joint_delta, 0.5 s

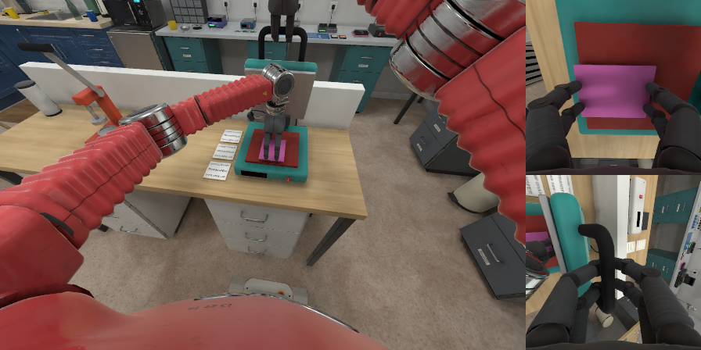R joints 106 -8 -74 40 63 -86 46, 720 50 417, 58 0 -82, 82 1 58, 0, tips 18 -11 148, 18 0 144, -18 4 146, -18 -7 147. L joints 76 12 -73 66 -110 96 51, 596 50 105, 0 0 -100, 100 0 0, 91, tips 18 54 147, 18 -53 147, -18 -53 147, -18 56 147. Torso joints 498. Camera 96 12 556, 62 10 -78, 15 -99 0

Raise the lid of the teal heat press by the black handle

R501494501482500503495501t500515494i500492496m500489495r500515493 L494496496489496490495485t500495500i500511500m500512500r500487501
